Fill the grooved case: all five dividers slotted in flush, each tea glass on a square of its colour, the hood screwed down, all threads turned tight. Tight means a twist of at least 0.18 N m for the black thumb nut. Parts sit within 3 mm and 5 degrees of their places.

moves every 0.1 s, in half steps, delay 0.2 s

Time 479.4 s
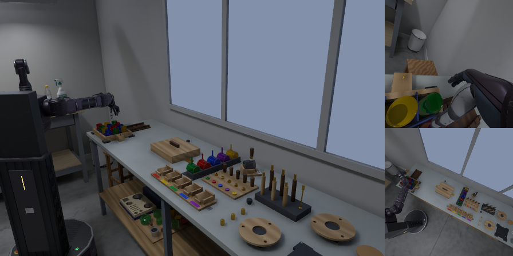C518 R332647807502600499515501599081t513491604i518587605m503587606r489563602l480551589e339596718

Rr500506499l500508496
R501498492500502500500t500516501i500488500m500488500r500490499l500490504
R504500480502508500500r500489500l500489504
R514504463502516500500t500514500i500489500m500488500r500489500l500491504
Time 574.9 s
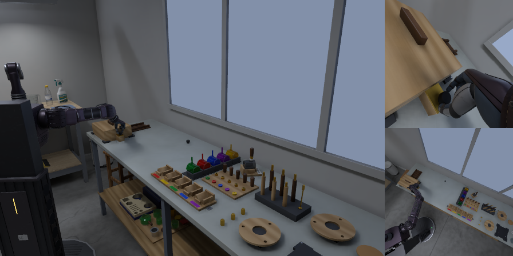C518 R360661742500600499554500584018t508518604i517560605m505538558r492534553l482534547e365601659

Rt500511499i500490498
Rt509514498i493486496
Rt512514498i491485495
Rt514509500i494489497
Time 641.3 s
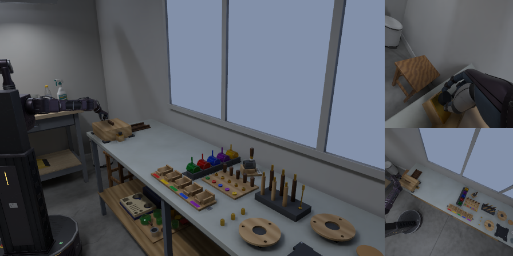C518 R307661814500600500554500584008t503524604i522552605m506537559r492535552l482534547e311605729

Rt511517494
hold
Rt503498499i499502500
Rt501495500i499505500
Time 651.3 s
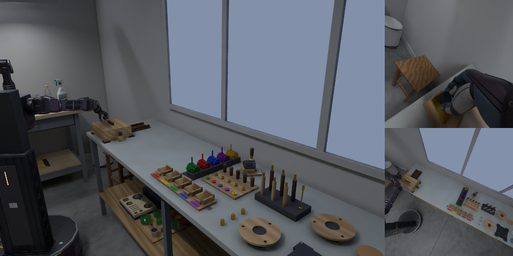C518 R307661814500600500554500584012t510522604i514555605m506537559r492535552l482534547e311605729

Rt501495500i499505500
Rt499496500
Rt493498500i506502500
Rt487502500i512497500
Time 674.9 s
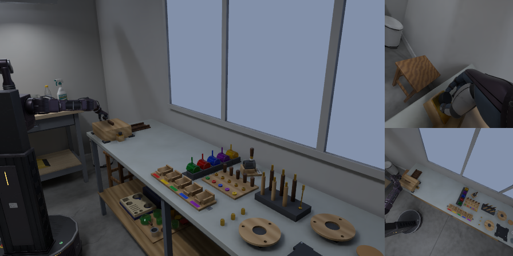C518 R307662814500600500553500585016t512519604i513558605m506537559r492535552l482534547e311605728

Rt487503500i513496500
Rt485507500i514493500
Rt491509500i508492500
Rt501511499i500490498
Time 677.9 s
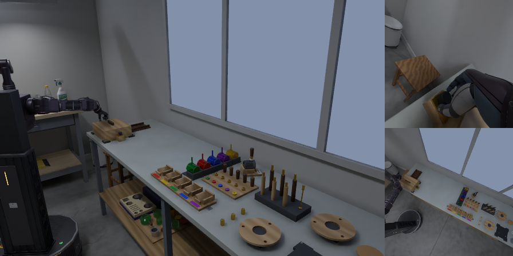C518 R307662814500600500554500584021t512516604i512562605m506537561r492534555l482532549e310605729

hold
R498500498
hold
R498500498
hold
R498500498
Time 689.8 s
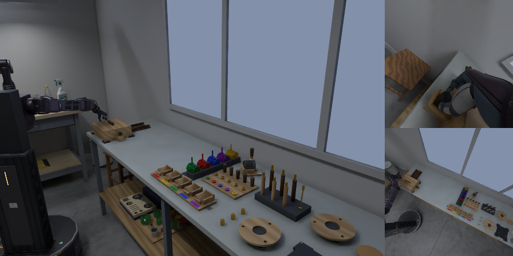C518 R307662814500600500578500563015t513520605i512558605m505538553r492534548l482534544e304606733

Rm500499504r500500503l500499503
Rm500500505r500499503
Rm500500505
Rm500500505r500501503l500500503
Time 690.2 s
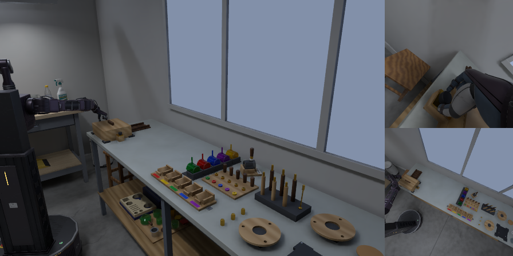C518 R307662814500600500578500563020t512517605i512561605m505537555r492534549l482533545e304606733

Ri500501500m500500502r500500503l500500503
Rm500500502r500500503
Rm500500502
Rr500500502l500500501
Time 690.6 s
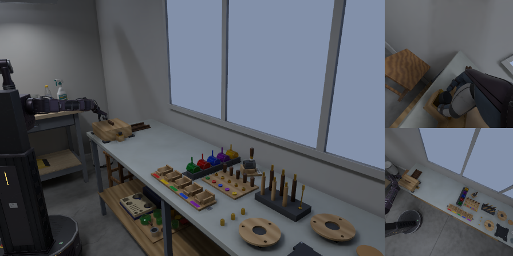C518 R307662814500600500578500563021t512517605i512562605m505537560r492534554l482533549e304606733

hold
R498498498500498500500
hold
R498498498500498500500
R498498498500498500500
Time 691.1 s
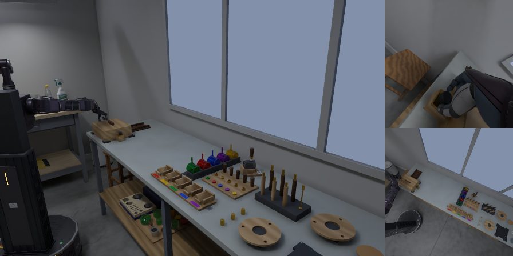C518 R307662814500600500577501563021t512517605i512563605m505537562r492534556l482533550e304606733

hold
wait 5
R498498500t500505500i500495500
hold
Rt500505500i500495500
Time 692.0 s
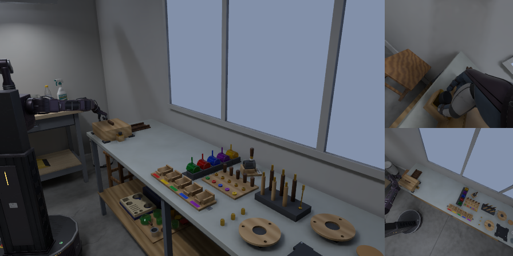C518 R307662814500600499577501564019t513517605i512562605m505537562r492534556l482533550e304606733

Rt500505500i500494500
Rt500499500i500494500
Rt500502499i500497499
Rt501508498i502492498m500500499r500500499l501500499
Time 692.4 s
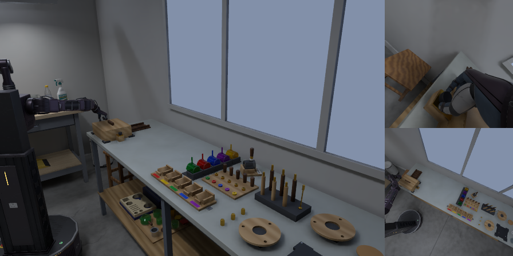C518 R307662814500600499577501564014t512520605i512557606m505537562r492534556l482533550e304606733

Rt501515496i502487496m500500497r500500497l501500498
Rt501516496i502485496
Rt501516496i502485495m500500497l501500498
Rm500500497r500500498l500500498
Rr500500498
Rm500500497r500500498l500500498
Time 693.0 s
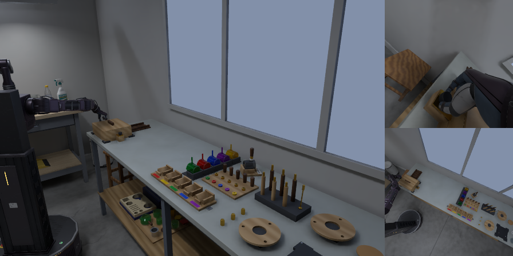C518 R307662814500600499577501564012t513522604i513555605m506537558r492534553l483533547e304606733

Rr499500498
hold
Rm500500498r500500498l500501498
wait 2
Rm500501499r500501499l500501499
hold
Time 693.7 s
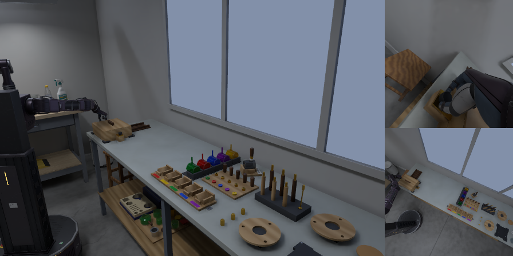C518 R307662814500600499577501564012t513522604i513555605m506537554r492534549l482534544e304606733

hold
hold
Rr499501499
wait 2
R498498496500504500500
R498498498500510500500
R498498498500516500500
R498498498500518500500
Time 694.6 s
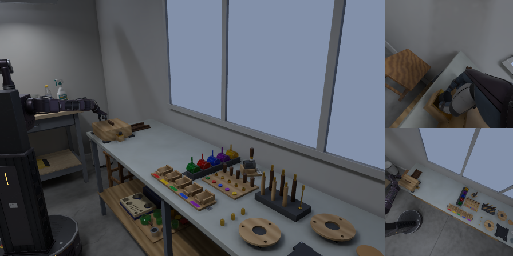C518 R307662814499600499579501562012t512522604i513556605m506538553r491535547l482535543e303606733

R498498496500518498500
R498496498500518498500
R500498498500518500500
R500498498502518500500t505515496r500501499
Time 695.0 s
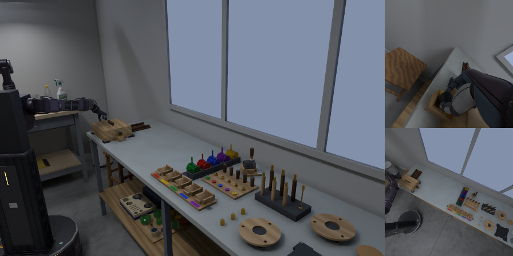C518 R307662814500600499586500551012t510522604i513556605m506538553r491535547l482535543e299606735

R500498496500520500500
R498498498500516500500
R498496500500512500500
R498496498500508498500t507516496
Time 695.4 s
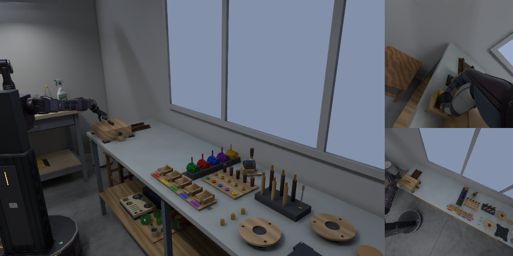C518 R307662814499600500591501541012t509522604i513555605m506538553r491536547l482535543e295606737

R498498498500506498500
R498498498500506500500
R498498498500500500500t509516496i501486496
hold
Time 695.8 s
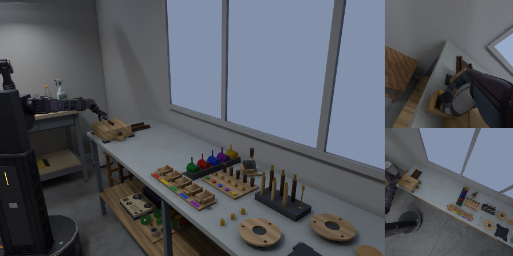C518 R307662814500600500593500536012t509522604i513555605m506538553r491536547l482535543e293606738

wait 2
Rt510516496
Ri502487496
Rt505508499i501494499
Rt499500500i500501500
Rt500498500i500502500
Rt500496500i499504500
Rt502495500i499505500m500499503r500499502l500500501
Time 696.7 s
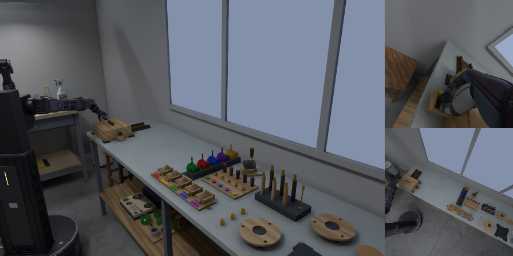C518 R307662814500600500593500538013t509521605i513556606m506538553r491536547l482535543e293606738

Rt503496500m500499506r500499503l500499503
Rt503498500m500498506r500497504l501498504
Rt502500500m500499506r500499505l501499504
Rl500500503
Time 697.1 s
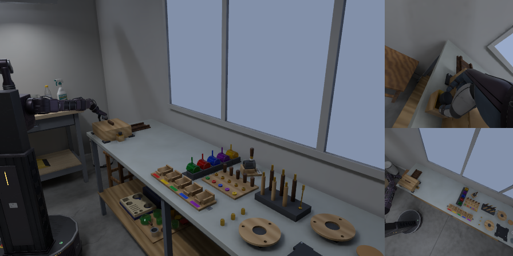C518 R307662814500600500593500537021t511516605i512562606m506537557r491535549l482534545e293607738

Rr500500503l500500503
Rm500501501
Rt501500500r500500502
hold
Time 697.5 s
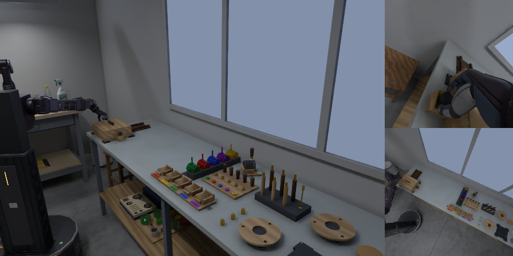C518 R307662814500600500593500537021t512516605i512562606m506537562r491534555l482533550e293607738

hold
R498498498500480500500
R498498498500460500500
R500498496500450500500
R498498496502452500500
R498498498502468500500
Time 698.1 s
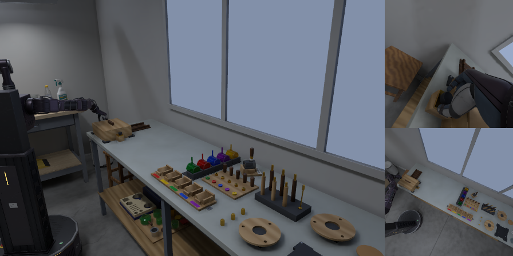C518 R307662814500600499585500553021t513516605i512562606m506537562r491534555l482533550e301607734

hold
hold
hold
hold
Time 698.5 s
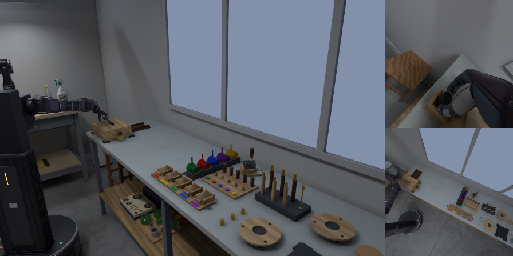C518 R307662814500600500573500568021t513516605i512562606m506537562r491534555l482533550e305607732

R499496494
R501494490
hold
R498496496
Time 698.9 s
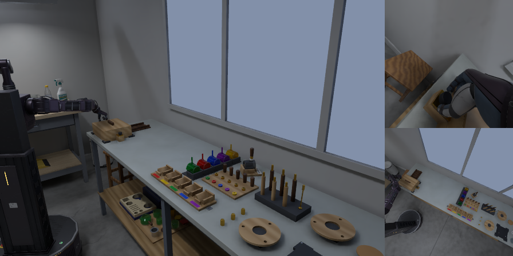C518 R307662814500600500573500568021t513516605i512562606m506537562r491534555l482533550e306607731

hold
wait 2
Rt500505500i500494500
R498500498
Rt500505500i500494500
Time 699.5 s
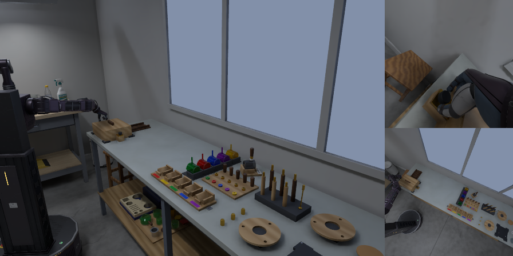C518 R307661813500600500573500568019t513517605i512561606m506537562r491534555l482533550e306607731

Rt500504500i500498500
Rt500504500
R498498498500502500500t500506499i501491498
R498498498500510500500t501512497i503484496m500500498r500500498l500500498
R498498498500522500500t501517494i503479493m500500497l501500498
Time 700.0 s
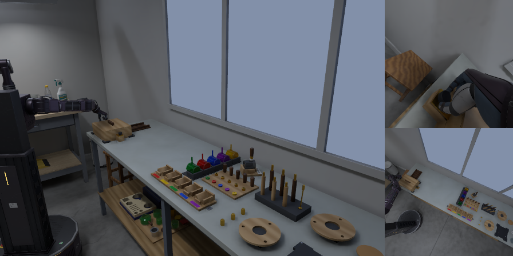C518 R307662813500600500574500568013t513522605i512558606m506537562r491534555l482533550e306607731

R498498498500532500500t502517494r500500498
R496498498500536500500t503520494i503479493m500500497r500500498l501501498
R496498498500536500500t505521494i504479493r500500498
R496498496498536500500m500500497r500500498l500500498e455490525
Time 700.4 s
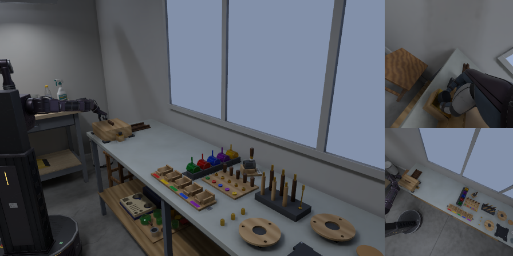C518 R307662813500600500586500552011t510522604i512556605m506537559r492534553l482533548e301607734

R498498496498534498500r500500498l500500498
R498498498500530498500i501478492m500500497r500500498
R498498498500524500500t508520493r500500498l500500498
R498498498500522500500
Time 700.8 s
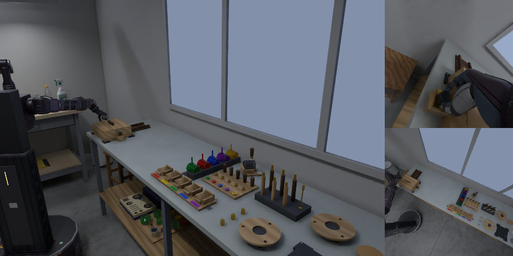C518 R307662813500600500595500531011t508523604i515556606m506537556r492534550l482534545e292606739

R498498496500518500500t512520493m500501498r500501498l500501498
R499498494500516500500
Rt514521494i503480493
hold
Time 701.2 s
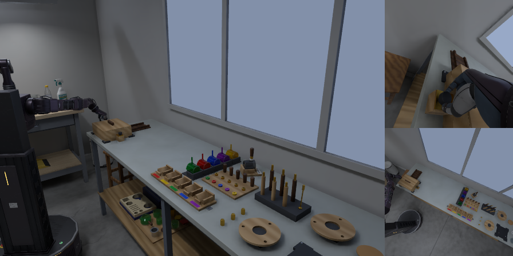C518 R307662813500600500598500518011t507523604i513555605m506538553r492534548l482534543e285606741

hold
R496498500t513521493r500501499
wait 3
Rt507511497i500490497
R496496500t499500500i500499500
Rt500498500i500502500
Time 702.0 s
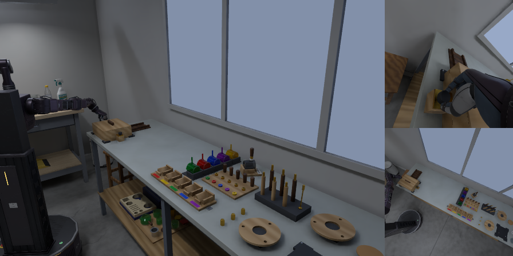C518 R307662813500600499599500517011t509523604i514555606m506538553r492535547l482535543e284606741

Rt501495500i501503500
Rt503492500i500507500m500499502r500500501l500500501
Rt503494500i499507499m500500505r500499505l500499504
Rt503497500i499504499m500500505r500499504
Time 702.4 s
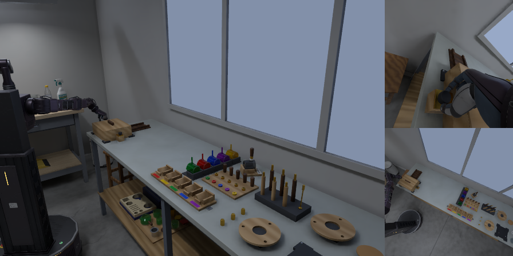C518 R307662813500600500599500517016t509520604i515559606m506538553r492535547l482535543e284606741

Ri499501499m499500505l500499502
Ri499499500m499500504r500498503l501499503
Rm500499504
Rl501499502
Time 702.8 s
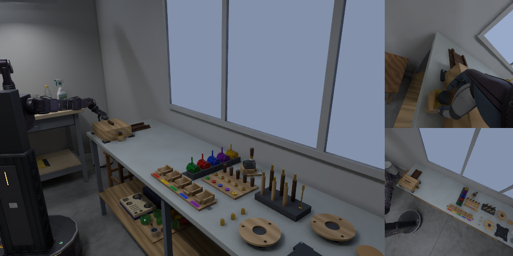C518 R307662813500600500599500517023t512515604i513564605m505537559r492534552l482533547e284606741

R498498500500490500500r500500501l500500502
R498498500500470500500m500500501r500501501
R500498496500452500500e586494472
R501498494500446500500r500501501
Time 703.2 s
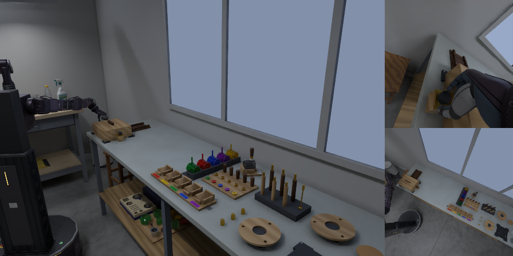C518 R307661814500600499597500526022t512515604i513563605m506537562r492533554l482533550e289606740

R498498496500446500500
R496498500500446500500
R496498500502458500500
R498498498
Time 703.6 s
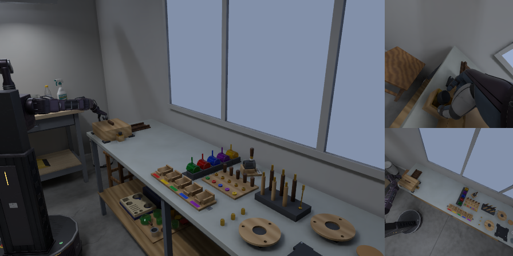C518 R307661813501600499580500560022t512515604i513563605m505537562r492534555l482533550e303605733

R498498496500494500500
R498498498
hold
hold
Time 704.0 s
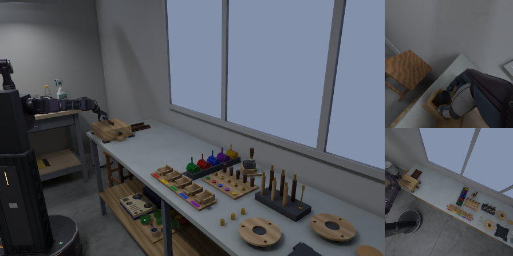C518 R307661813501600500574500568022t512515604i513563605m505537562r492534555l482533550e306605732

hold
R496498500
R494500501
R496500502
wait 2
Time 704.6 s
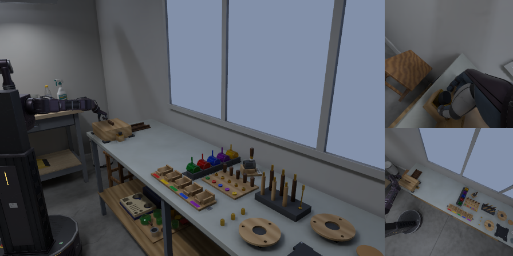C518 R307662814500600500574500568022t512515604i513563605m505537562r492534555l482533550e306605732

hold
Rt501505500i500496500
R498500498
Ri500496500
Rt500504500i500496500
Ri500496500
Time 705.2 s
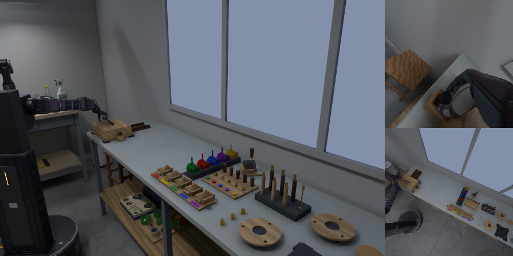C518 R307662814500600500574500568017t513519604i513560605m505537562r492534555l482533550e305605732

R498498498500502500500t500503500i500496500
R498498498500512500500i500496499
R498498498500522500500t501509498i501490497m500500498r500500499l500500498
R498498498500532500500t501515496i502484495m500500497r500500497
R496498498500536500500t502517495i503483495l501500498
